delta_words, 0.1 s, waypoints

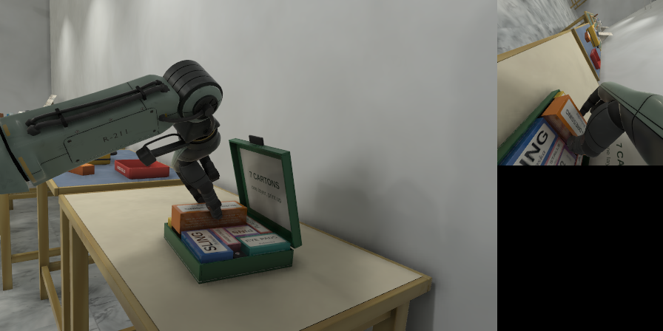R -66 193 665, 40 89 24, -48 -2 88, 31, tips 20 22 149, 20 89 150, 8 54 75, -14 52 67. Base. Camera 274, 1 16 99, 100 -7 0

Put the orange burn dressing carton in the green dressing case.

R right 2 down 14 away 1 close 16t501514498i502485498m500500500r500500500 B501500500
